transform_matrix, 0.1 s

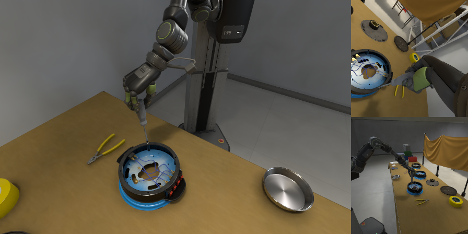R 485 -455 261, -10 -10 -99, 46 -89 5, 18, tips 18 32 113, 25 65 113, 9 66 114, -12 41 61, -26 46 51. Camera 909 -435 579, -73 16 -66, 20 98 2
matrix: 0.883 0.458 -0.097 0.485 0.449 -0.888 -0.102 -0.455 -0.133 0.046 -0.990 0.261; gripper: 0.018; thumb: 0.018 0.032 0.113; index: 0.025 0.065 0.113; middle: 0.009 0.066 0.114; ring: -0.012 0.041 0.061; little: -0.026 0.046 0.051

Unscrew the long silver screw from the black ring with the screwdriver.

matrix: 0.572 0.819 -0.043 0.486 0.810 -0.572 -0.132 -0.454 -0.133 0.041 -0.990 0.257; gripper: 0.003; thumb: 0.023 0.070 0.092; index: 0.023 0.046 0.107; middle: 0.006 0.047 0.106; little: -0.026 0.046 0.050
